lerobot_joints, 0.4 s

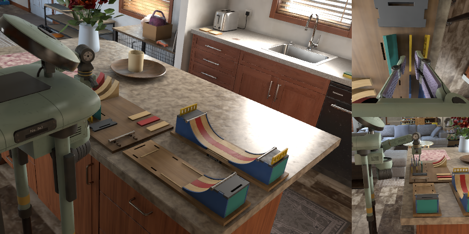R joints -104 108 64 113 63 105 79, 512 270 86, 0 0 -100, -100 10 0, 21. Torso joints 610. Base. Camera -447 -928 837, 73 51 -46, 62 -78 10
{"j1.pos": -104.0, "j2.pos": 107.6, "j3.pos": 64.4, "j4.pos": 112.7, "j5.pos": 63.0, "j6.pos": 105.3, "j7.pos": 79.2, "grip.pos": 18, "t1.pos": 610.0, "forward.pos": 0.0, "left.pos": 0.0, "turn_left.pos": 0.0}

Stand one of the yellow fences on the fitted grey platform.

{"j1.pos": -104.2, "j2.pos": 107.1, "j3.pos": 64.9, "j4.pos": 113.4, "j5.pos": 63.6, "j6.pos": 104.9, "j7.pos": 79.1, "grip.pos": 18, "t1.pos": 610.0, "forward.pos": 0.0, "left.pos": 0.1, "turn_left.pos": 0.0}
